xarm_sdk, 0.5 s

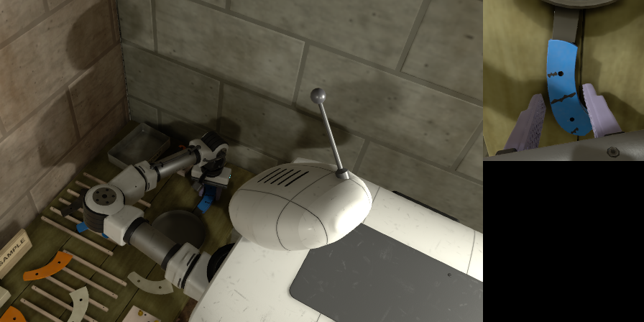R 515 -357 24, 1 1 -100, 96 27 1, 43. Base. Camera 83 434 1237, 26 -60 -76, -87 -49 9
arm.set_servo_cartesian([514.6, -356.7, 24.2, 179.3, -0.2, 105.7])
arm.set_gripper_position(335)
base.move(0.0, 0.0, 0.0)

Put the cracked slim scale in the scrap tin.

arm.set_servo_cartesian([514.5, -356.7, 24.2, 179.3, -0.2, 105.8])
arm.set_gripper_position(289)
base.move(0.1, 0.0, 0.0)
